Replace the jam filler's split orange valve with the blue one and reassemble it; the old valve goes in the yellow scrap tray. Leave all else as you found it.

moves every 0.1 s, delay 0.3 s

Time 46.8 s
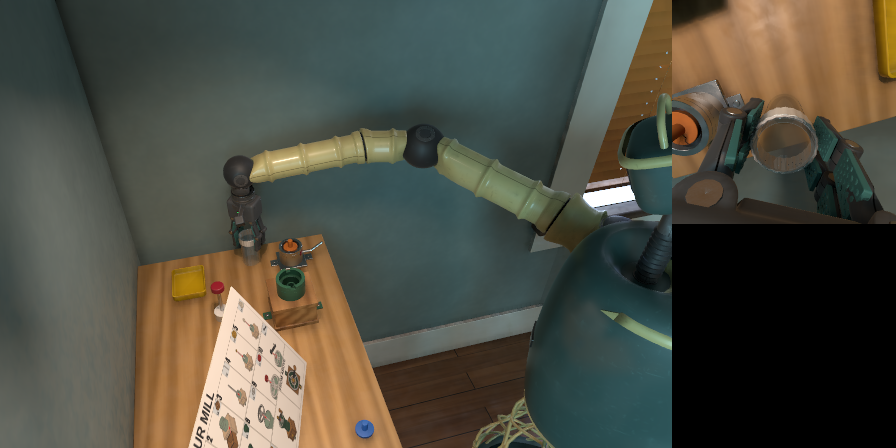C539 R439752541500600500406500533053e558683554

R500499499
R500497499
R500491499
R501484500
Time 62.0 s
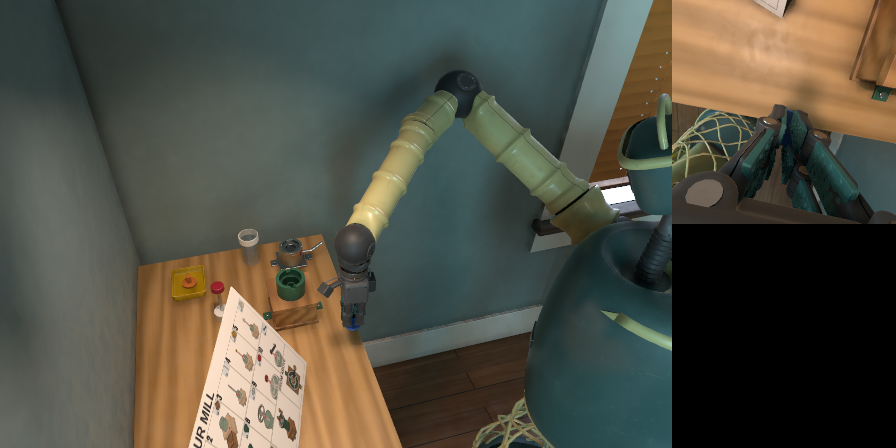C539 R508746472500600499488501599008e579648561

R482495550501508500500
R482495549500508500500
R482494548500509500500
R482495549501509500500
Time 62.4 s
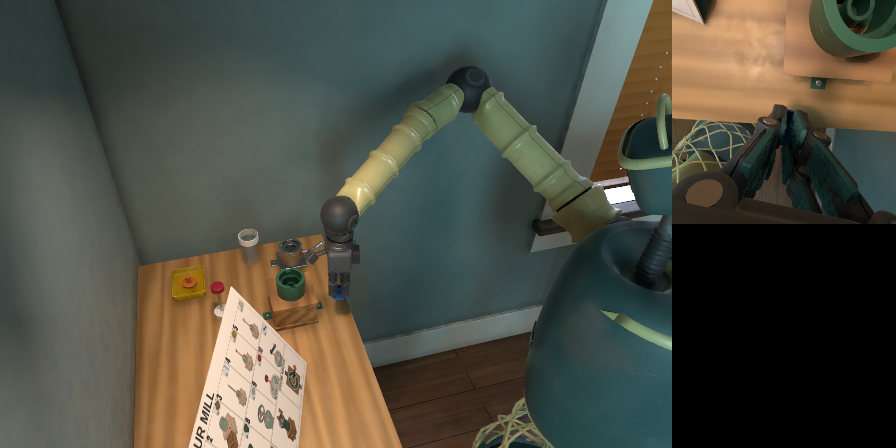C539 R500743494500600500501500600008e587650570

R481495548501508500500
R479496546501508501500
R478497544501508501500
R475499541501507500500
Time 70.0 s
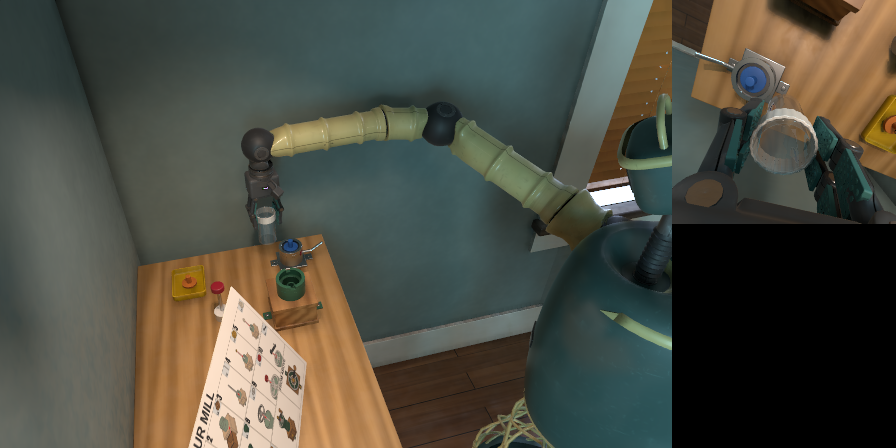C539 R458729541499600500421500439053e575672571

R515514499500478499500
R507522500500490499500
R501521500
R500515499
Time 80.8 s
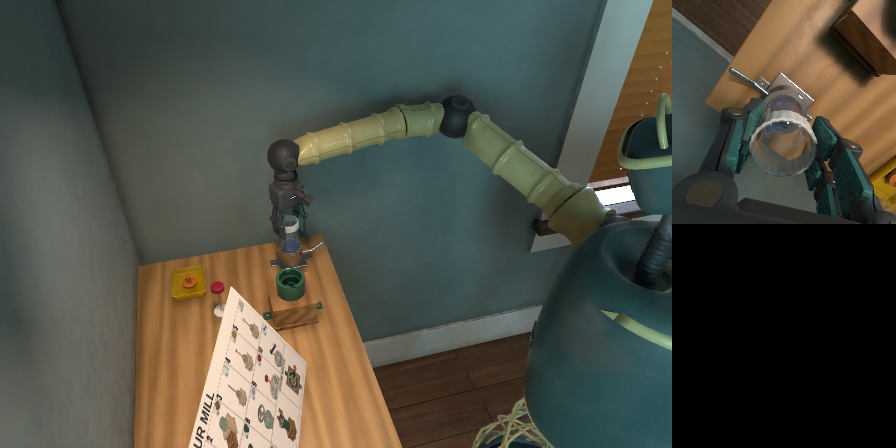C539 R468740540500600500411500454053e582674578

R501500500499549501500
R502500500500549501500
R502500499500550501500
R502500499500550501500
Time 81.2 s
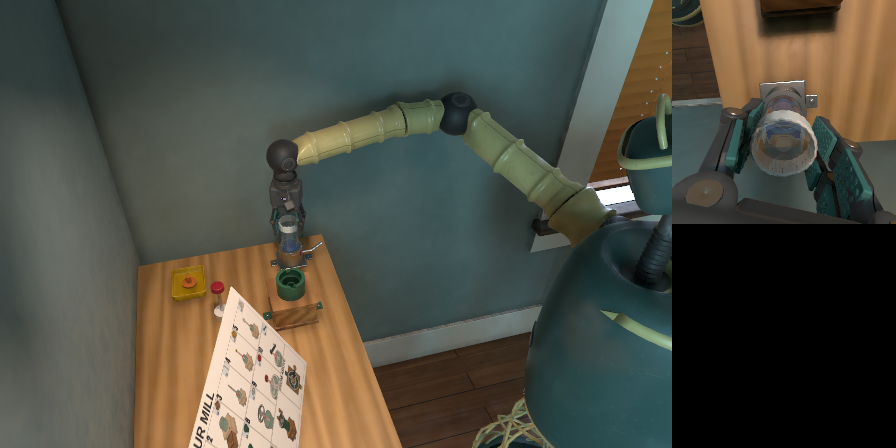C539 R468740540500600500404500528053e582671577

R502500499500549501500
R503500499500550501500
R503500499500550500500
R503500499500549500500
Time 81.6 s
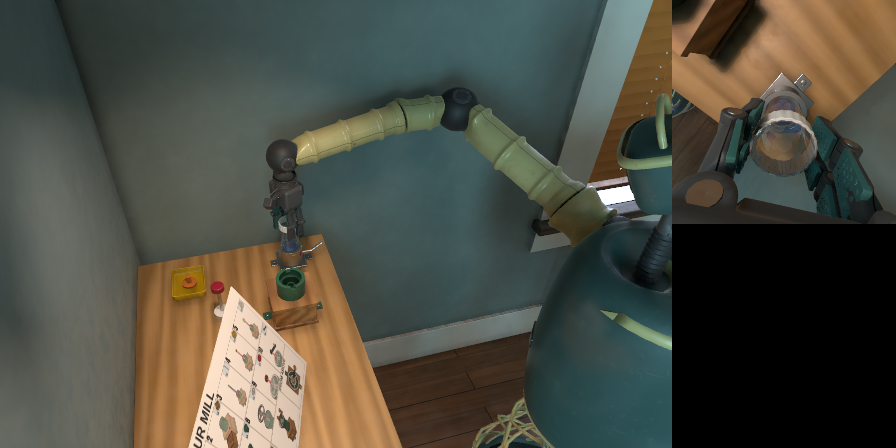C539 R468740540500600500450500586053e582666575

R503500498500549500500
R503500498500549500500
R503500498500549500500
R503500498499550500500
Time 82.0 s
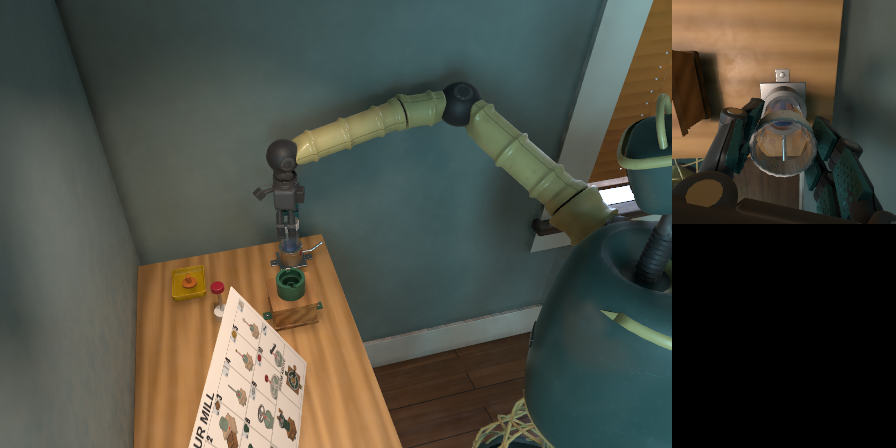C539 R468740541500600500533500594053e582661572

R503500497499550501500
R503500497499547501500
R503500497499538501500
R502500497499527501500
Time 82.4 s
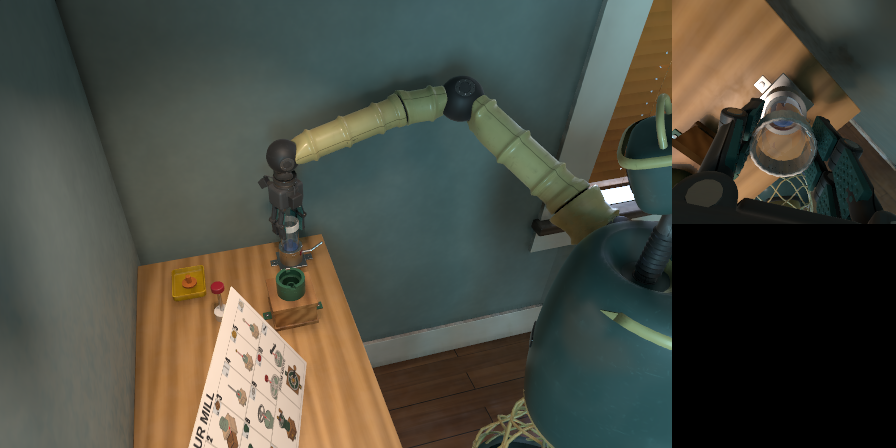C539 R468740541500600501584499554053e582656569

R502500497499520501500
R502499497499517501500
R502499497499516501500
R502499496500516501500
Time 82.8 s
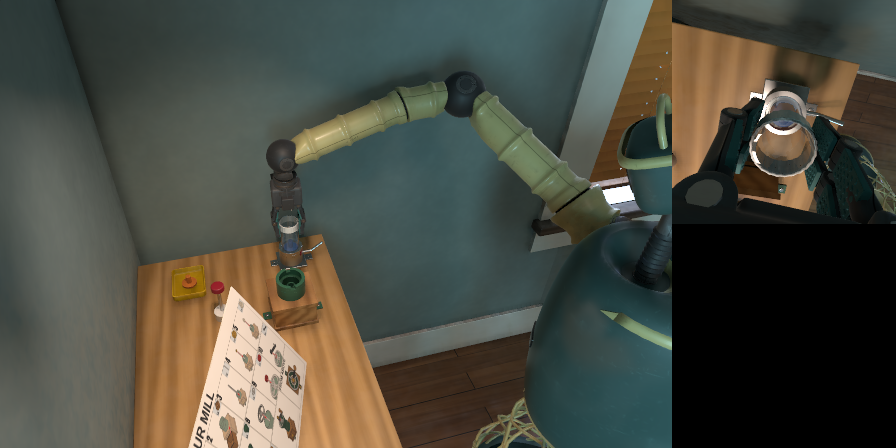C539 R468740541501600500600499507053e581652566

R501499496500516501500
R501499496500515501500
R501499497500512501500
R501499497500508501500
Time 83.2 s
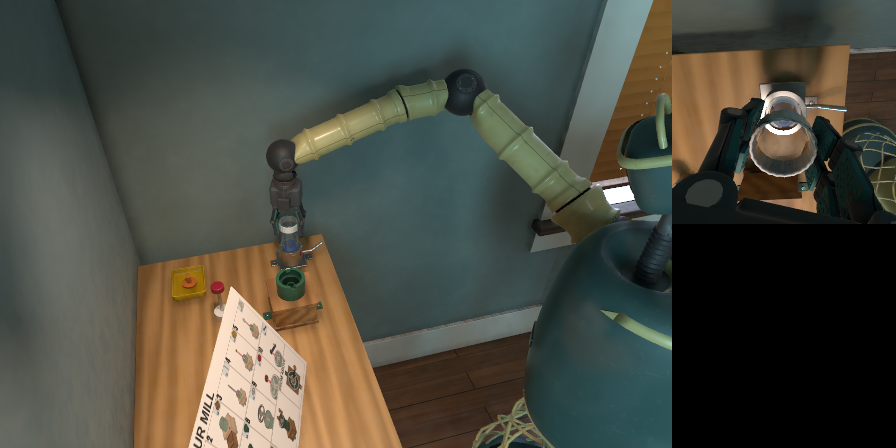C539 R468740541501600500599499483053e581650564

R501499497500506501500
R500499499500499500500
hold
hold
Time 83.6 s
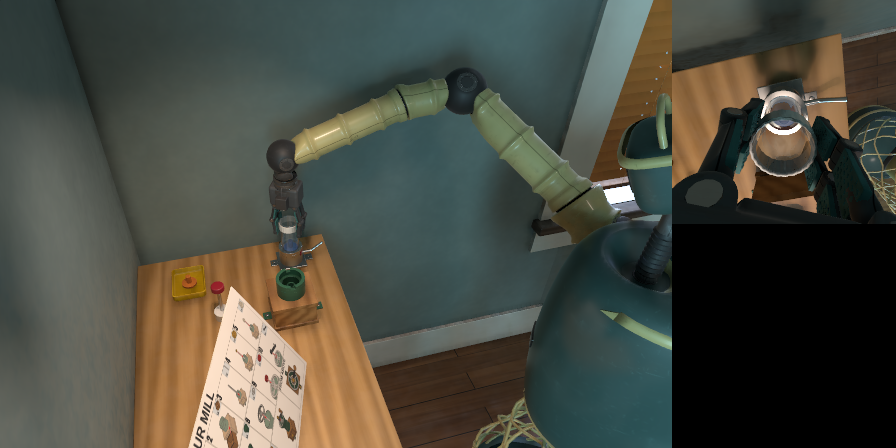C539 R468740541501600500597499475053e581649564

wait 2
R500499499500499500516
R500498499
hold
R501497500
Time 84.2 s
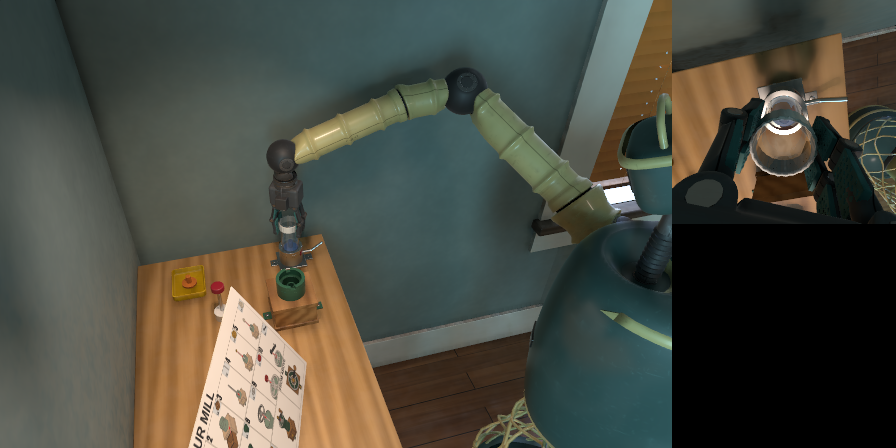C539 R468740541501600500597499476052e581649564

R501492500
R500485500
R499473498500499500500
R498465495500496502500
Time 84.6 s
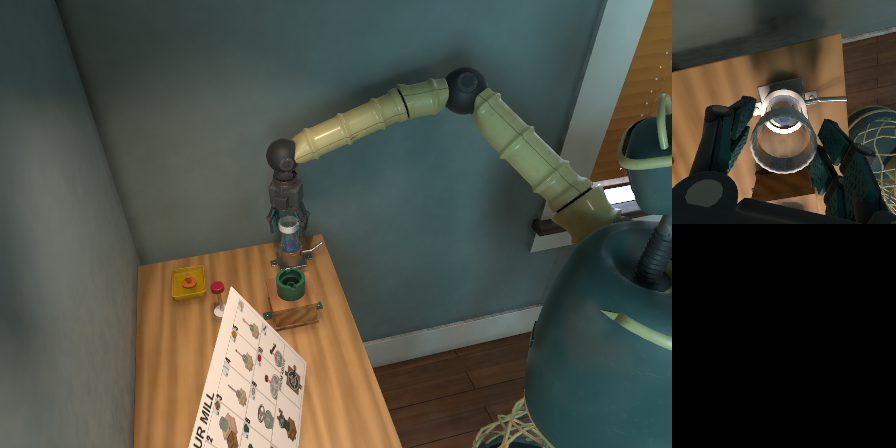C539 R468739541501600500597499477069e582648564

R493468486501487507500
R488478475502477513500
R483490465505468518500
R479499460508463521500
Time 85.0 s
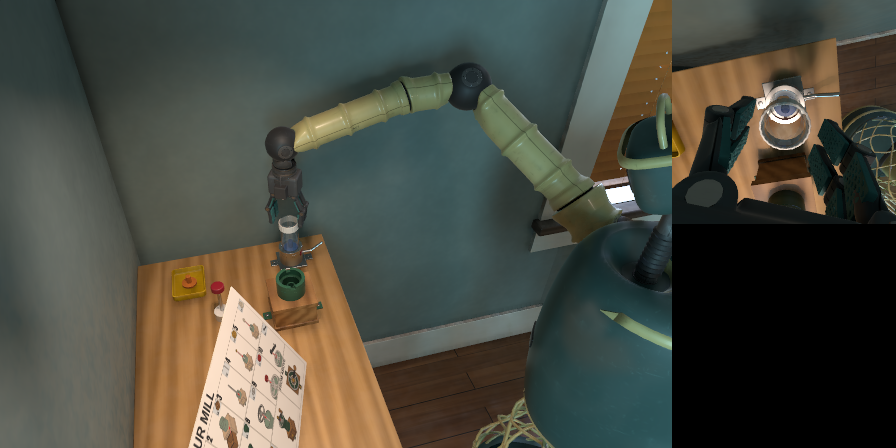C539 R467727539498600500598502482069e584643563

R479504457512461522500
R478505456515461523500
R479506456518463523500
R479507456520465523500
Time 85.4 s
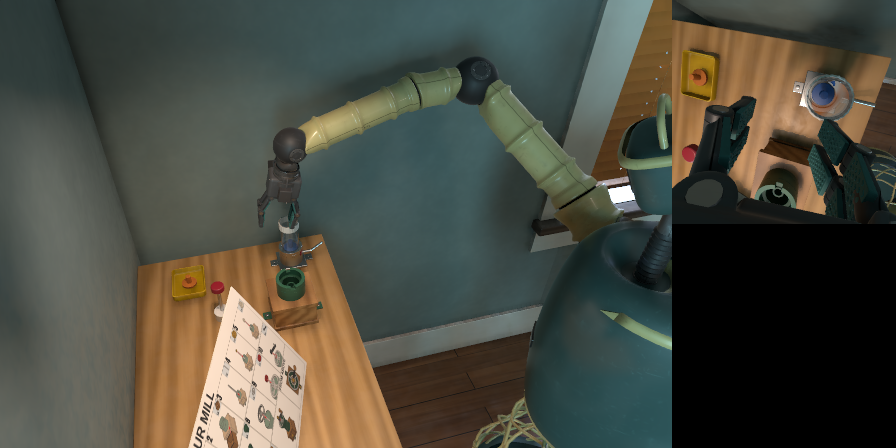C539 R458724522466594502587530540069e587642563

R479508458522468522500
R480508460523472521500e485480464
R481509464522477518500e483478456
R483509468521481516500e481499475
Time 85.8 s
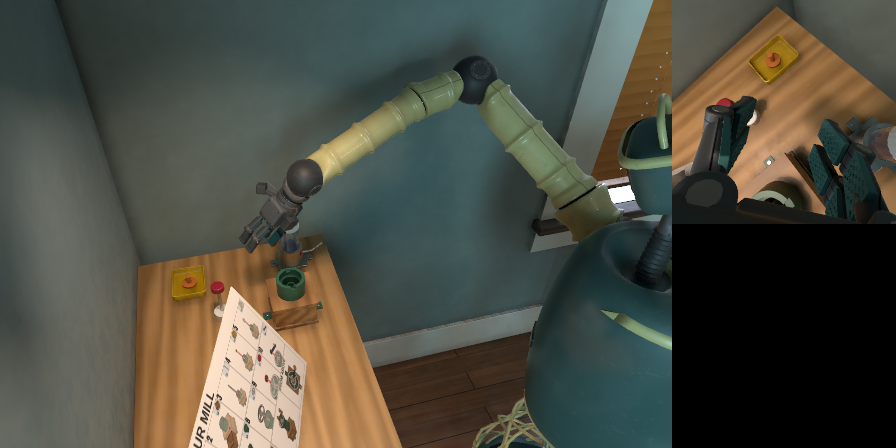C539 R450726505439579502547534581069e583639557

R483509474519484514500e480519496
R485509484514489510500
R490507490509494507500
R495503493504497504500
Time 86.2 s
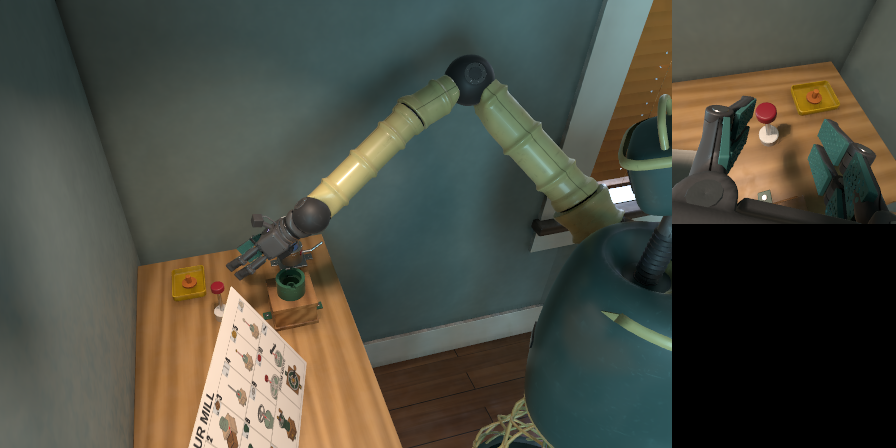C539 R440730489419558502508508599069e575637546

hold
hold
hold
R496505499
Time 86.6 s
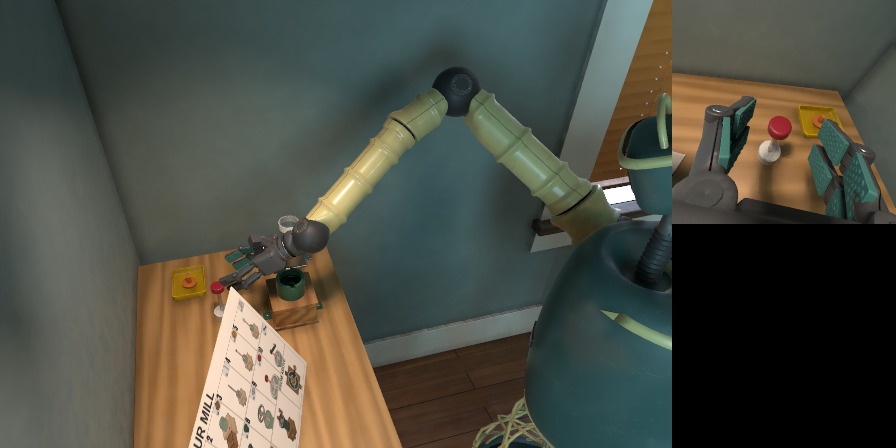C539 R437732487415553501501500600069e572641546

R490510500500500500494
R483516501
R479518500500500500488
R479517499
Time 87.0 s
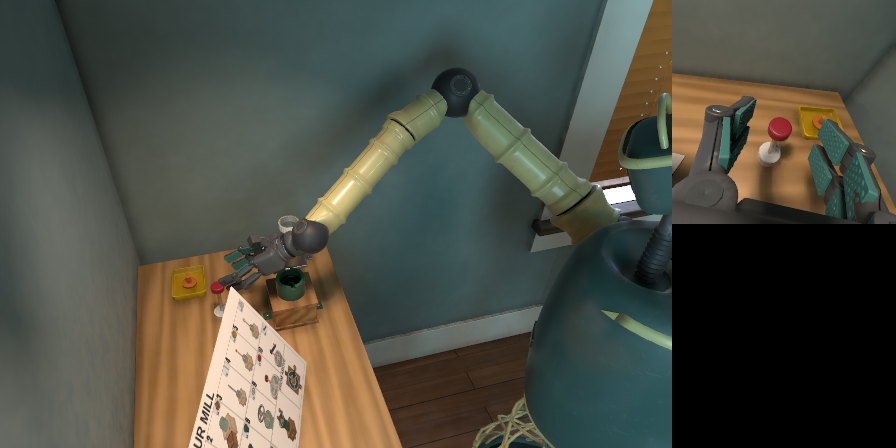C539 R436733487415553501501500600069e570643545

R482513500
R488509500
R493505500500500500460
R497502500500499500460
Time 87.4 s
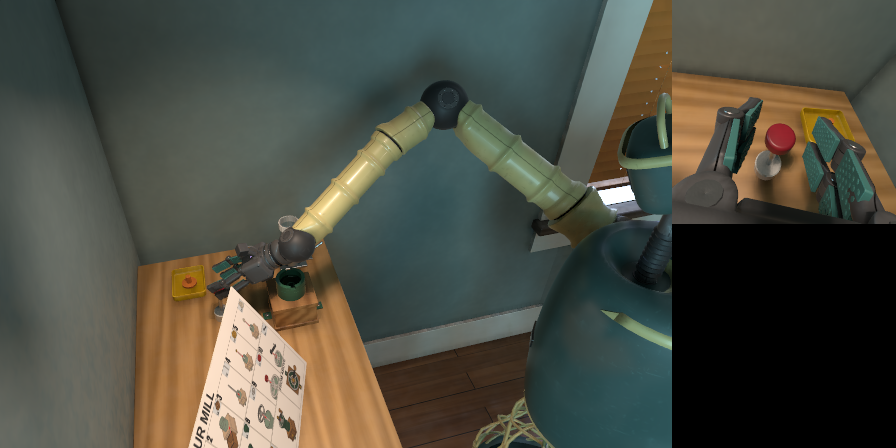C539 R426742487416554501501500600056e563651542

R500500500500497500460
R500500500500498500490
R500500500500499500490
R500500499500500500490
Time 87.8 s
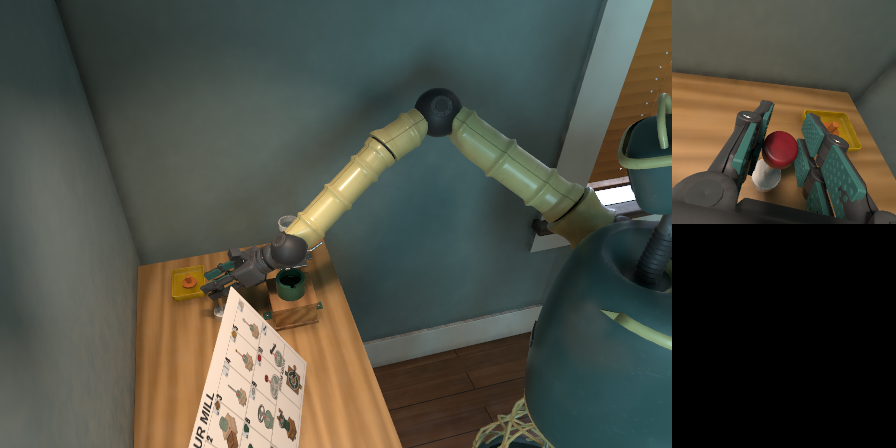C539 R425743487416554500499500600032e562652542

hold
hold
hold
R501492501
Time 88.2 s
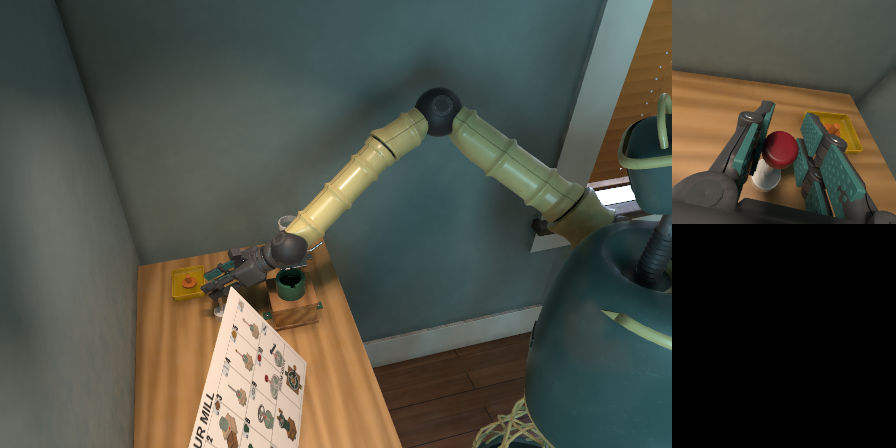C539 R424743487416554499499500600032e562652542

R502483503
R508471509500501500500
R514464517500503500500e522470502
R519464525500504500500e527468506
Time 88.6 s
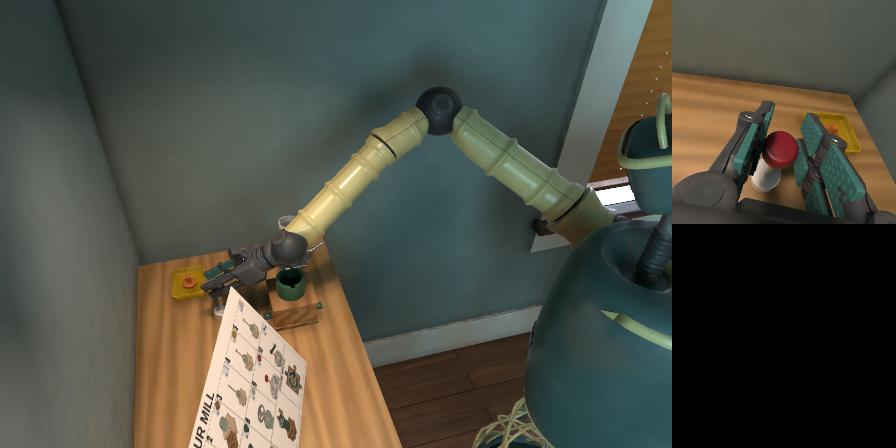C539 R425740488416554499499500600032e564650542

R523467530500505500500e530470510
R525468533500505500500
R526470534500505500500
R526471535501506500500
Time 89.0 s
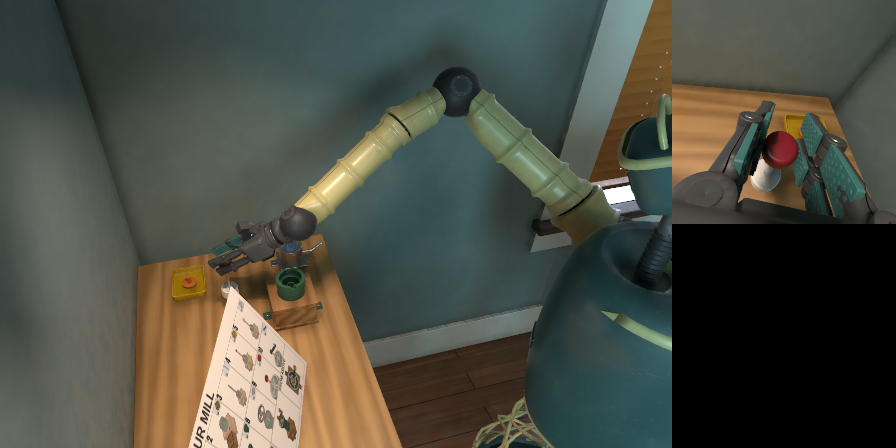C539 R433725498415553504505500600032e575637546

R526472535500506499500
R526472534500506499500
R526471534500506500500
R526473534500506500500e535479507
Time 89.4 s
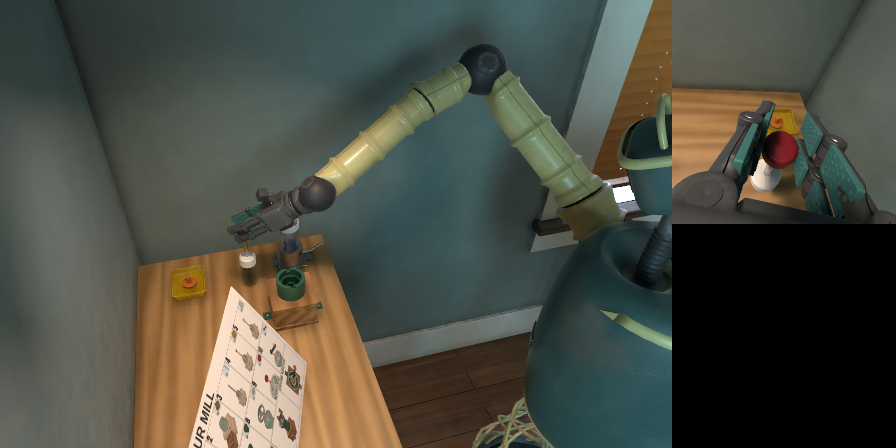C539 R446710515416553511513500599032e590627552

R526475535500506499500e534481506
R526479534501506499500e533486508
R525485534501506500500e530491510
R521499528500505500500e521498512
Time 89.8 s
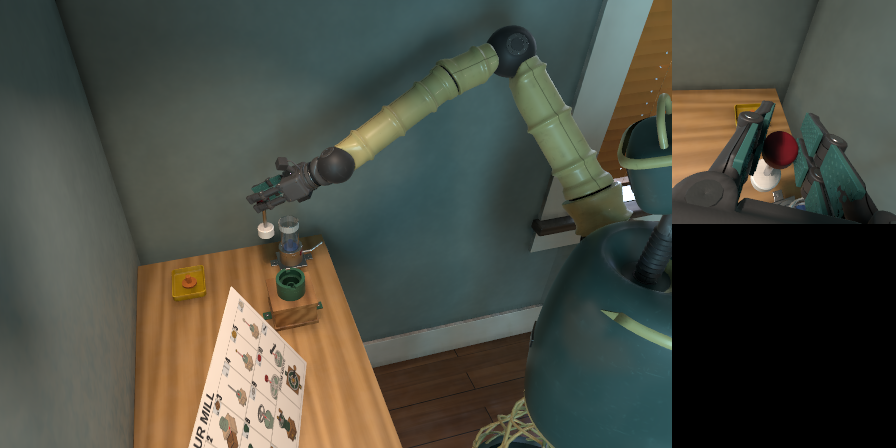C539 R457699530417553518522500598032e606619556

R515511521500503500500
R508516511
R502514504500501500500
R500507500
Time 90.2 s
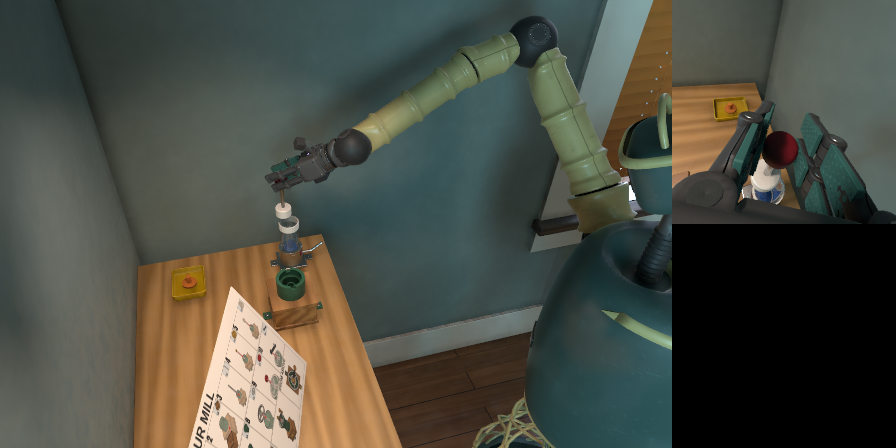C539 R466700541418553523527500596032e616618562

hold
hold
R501500500
hold
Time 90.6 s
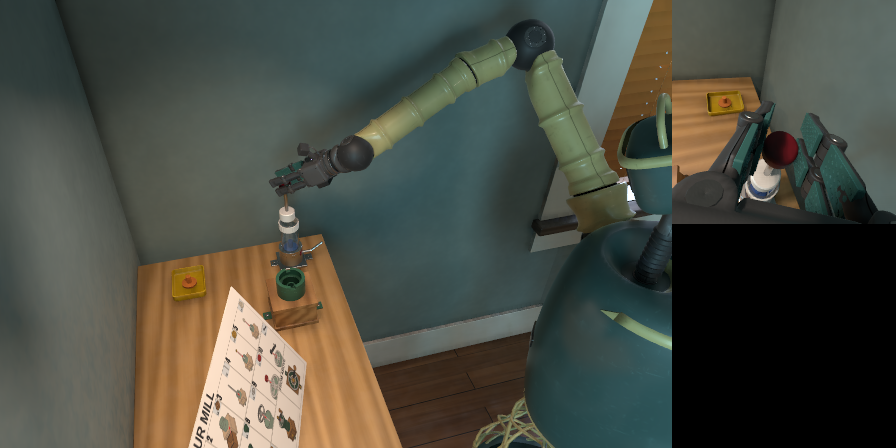C539 R466703541419553524528500596032e615620564

R500501500
R500503500
R500504500
R500504501
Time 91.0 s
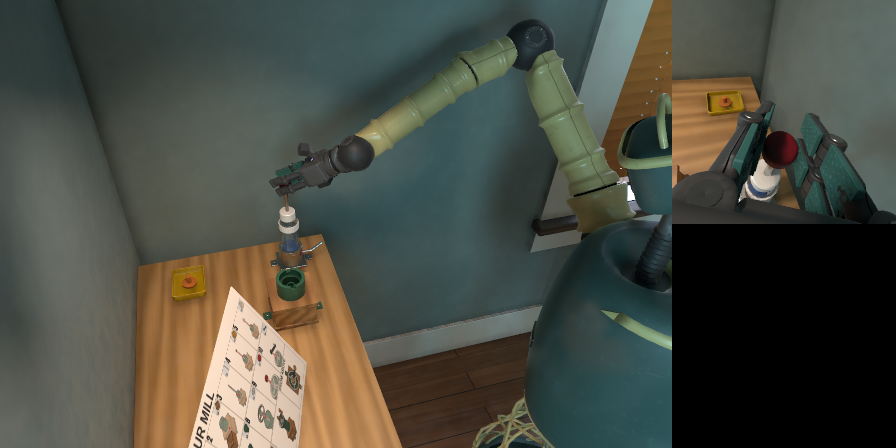C539 R466703541419553524528500596032e615620564

R500504500
R500505500
R499505500
R499504500
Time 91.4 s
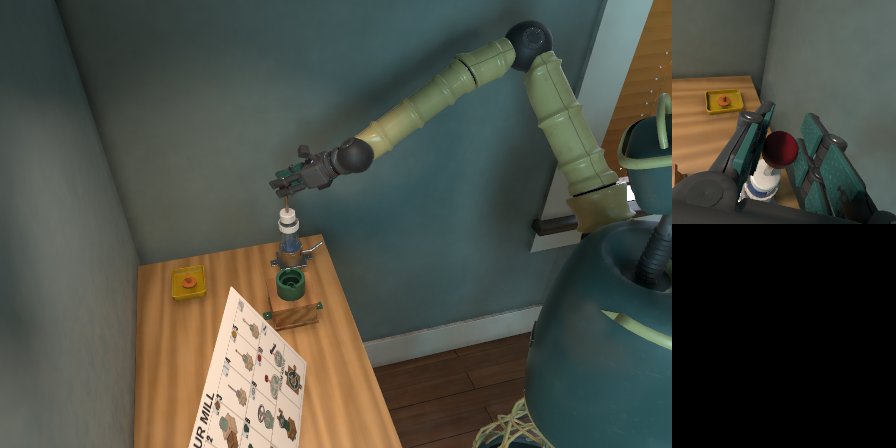C539 R466705542419553524528500596032e615621565

R500504500
R500504500
hold
hold
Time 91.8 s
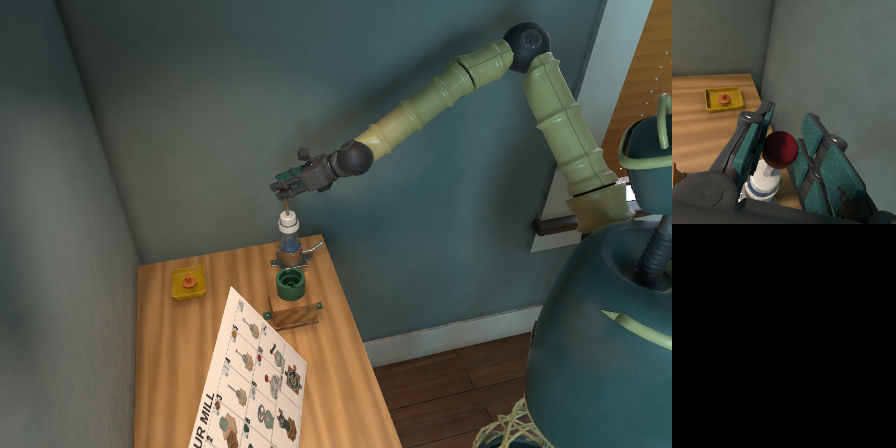C539 R466707542419553524528500596032e614623566

hold
R500506499
R500513499
R499522500
R500527500
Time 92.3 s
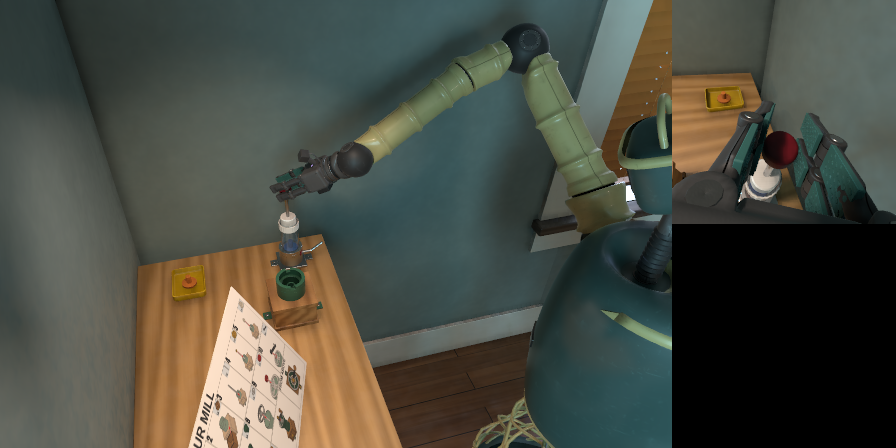C539 R466708542419553524528500596032e613624567

R500527500
R500524500
R500516500
R500508500
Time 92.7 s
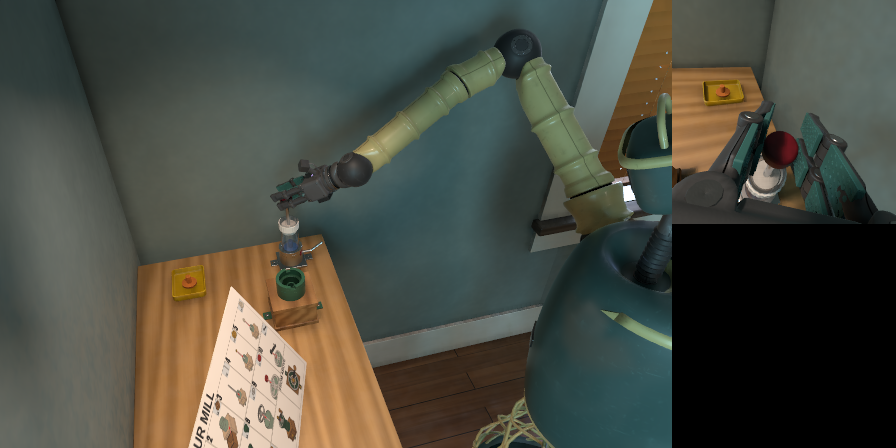C539 R466719542419553524528500596032e609630571

R501504500
hold
hold
R500503500500500498515
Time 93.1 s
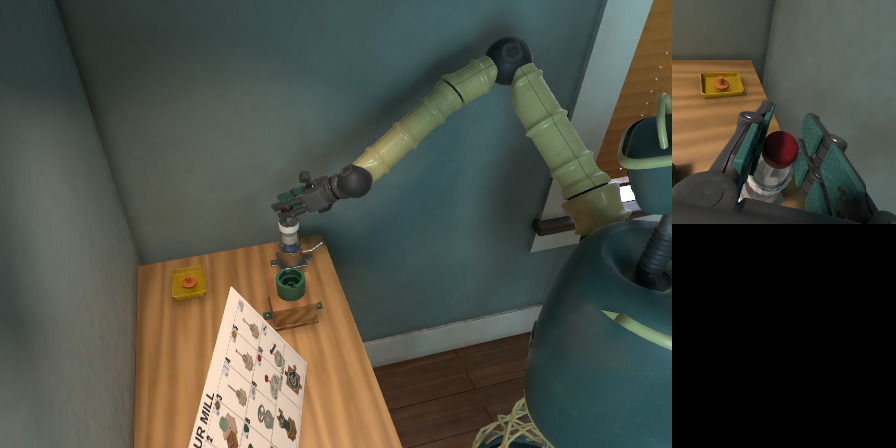C539 R466723542418552524528500596032e608634573

hold
R499502499
R500497499501500500509
R505492497
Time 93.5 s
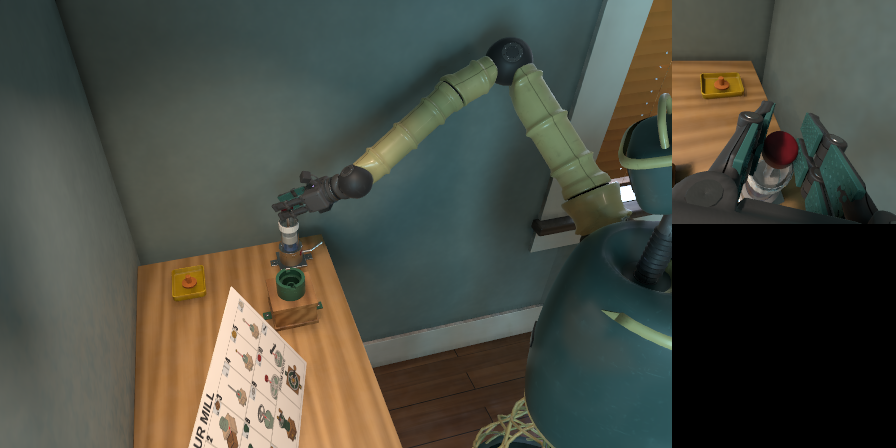C539 R466724542419553524528500596046e608634573

R511488496500500500516e511488496
R519479495
R526470492500500500518
R530468491
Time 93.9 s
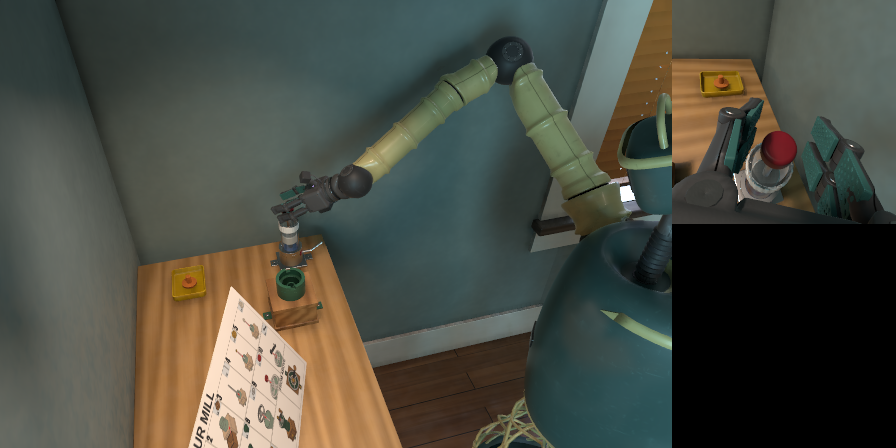C539 R467722541419553524528500596058e610631572

R532469490500500499514
R532471490
R531472490500500500506
R525478493
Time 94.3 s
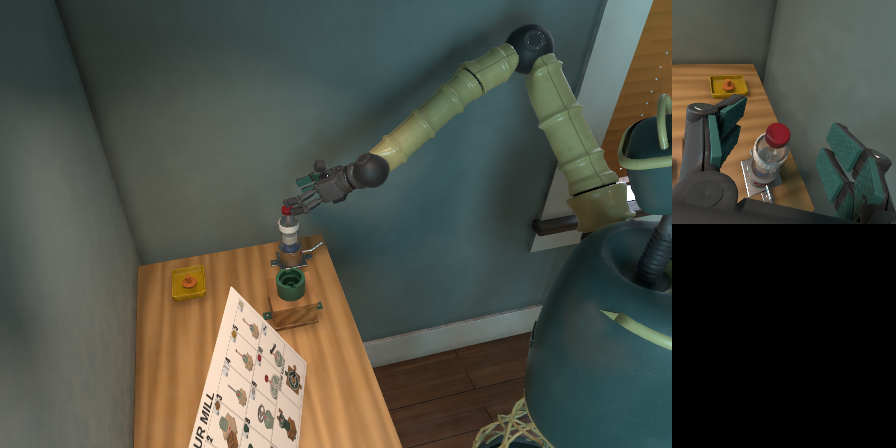C539 R481708537419553524528500596094e624622570

R517486496
R507494498
hold
hold
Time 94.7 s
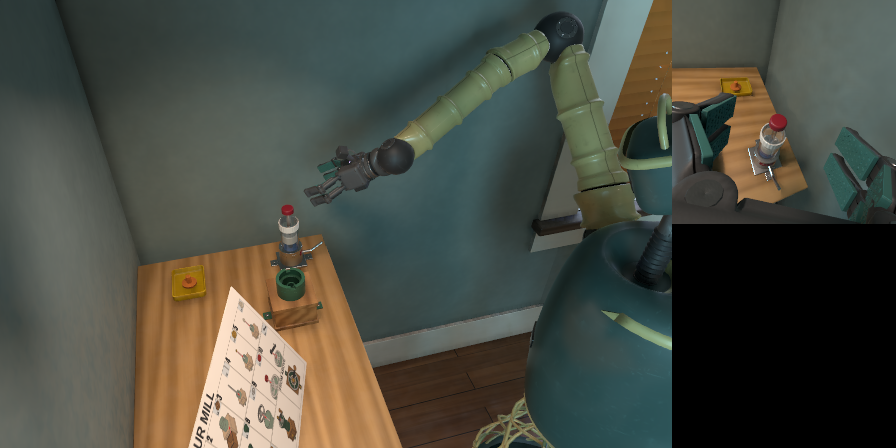C539 R491699534418553524528500596100e636616569

hold
hold
R500500499
hold
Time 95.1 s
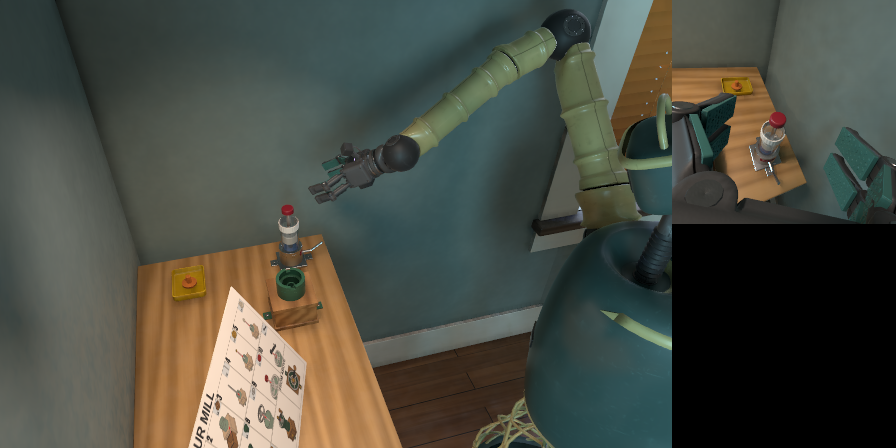C539 R492698534419553524528500596100e637616569

hold
hold
hold
hold
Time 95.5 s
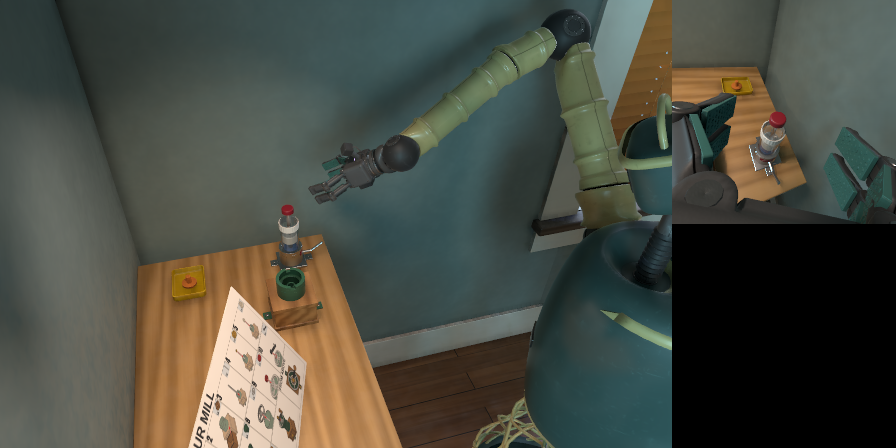C539 R492698534419553524528500596100e636616569

hold
